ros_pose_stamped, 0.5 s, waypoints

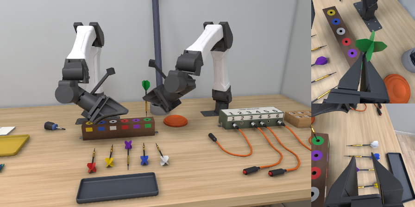R 321 -173 924, 29 80 -52, 87 0 48, 33. L 220 -92 935, -44 -65 -61, -81 58 -4, 4. Camera 1058 -167 1213, -93 13 -34, 14 99 -1
right_pose: {position: {x: 0.3210, y: -0.1732, z: 0.9238}, orientation: {x: -0.532, y: -0.690, z: -0.467, w: 0.150}}
right_gripper: {position: 0.0334}
left_pose: {position: {x: 0.2205, y: -0.0915, z: 0.9346}, orientation: {x: 0.402, y: -0.803, z: 0.214, w: 0.383}}
left_gripper: {position: 0.0039}

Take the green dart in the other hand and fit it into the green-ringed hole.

left_pose: {position: {x: 0.2211, y: -0.0913, z: 0.9295}, orientation: {x: 0.411, y: -0.801, z: 0.207, w: 0.383}}
left_gripper: {position: 0.0000}
